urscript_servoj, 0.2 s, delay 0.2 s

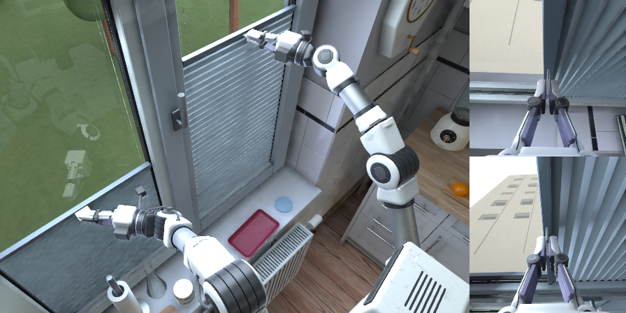R joints 149 5 38 50 -32 41, 778 -224 1663, 93 36 0, 0 0 -100, 3. L joints 151 -4 95 -114 -54 43, 712 375 1383, 69 72 0, 0 0 -100, 3. Torso joints 711. Camera 123 361 2169, 50 -41 -76, -61 -79 2
servoj([2.6010, 0.0845, 0.6695, 0.8651, -0.5561, 0.7100]) # right
rq_move(246) # right
servoj([2.6323, -0.0777, 1.6525, -1.9894, -0.9502, 0.7560]) # left
rq_move(246) # left
set_torso([0.711])

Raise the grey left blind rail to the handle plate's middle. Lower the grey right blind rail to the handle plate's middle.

servoj([2.6778, 0.0947, 0.9882, 1.2353, -0.4380, 0.2756]) # right
rq_move(255) # right
servoj([2.6911, -0.0732, 1.5531, -1.8829, -0.8890, 0.5718]) # left
rq_move(255) # left
